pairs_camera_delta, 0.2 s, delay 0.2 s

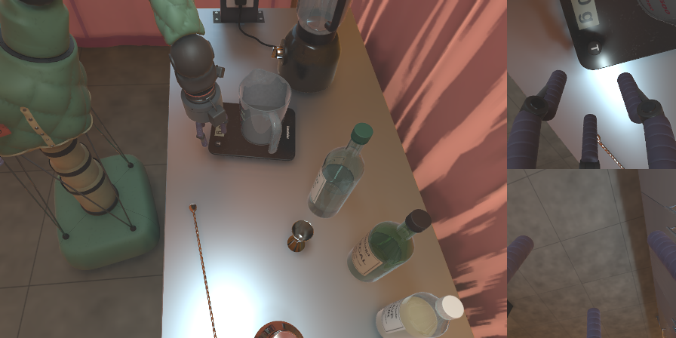R -463 6 545, -6 51 86, 94 -26 22, 102. L -105 -91 839, 2 46 89, 99 -16 6, 53. Camera 1746, 6 -51 -86

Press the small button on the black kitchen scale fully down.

R: position x=+0 y=+0 z=+0 rotation rx=-0.1 ry=+0.1 rz=+0.0 | L: position x=-20 y=+12 z=+41 rotation rx=-3.6 ry=-8.4 rz=-0.4
